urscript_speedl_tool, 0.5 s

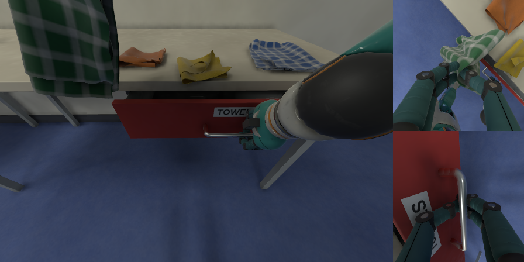R 132 254 240, -1 81 59, 0 59 -81, 0, tips 0 -1 141, 12 4 146, -12 5 146. L -198 -58 232, -1 100 0, 75 1 66, 0, tips 0 10 147, 12 -6 147, -12 -6 148. Base. Head 0 46. Camera 945, 0 72 70, 100 0 0

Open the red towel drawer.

speedl(in_tool([0.002, 0.034, -0.015, 0.00, 0.00, 0.00]), a=5) # right
rq_move(255) # right
set_thumb([0.000, 0.003, -0.001]) # right
set_index([0.000, 0.000, 0.000]) # right
set_middle([0.000, 0.000, 0.000]) # right
speedl(in_tool([0.000, 0.000, 0.000, 0.00, 0.00, 0.00]), a=5) # left
rq_move(255) # left
set_thumb([0.000, 0.000, 0.000]) # left
set_index([0.000, 0.000, 0.000]) # left
set_middle([0.000, 0.000, 0.000]) # left
set_base([0.000, 0.000, 0.000])
set_head([0.00, 0.00])
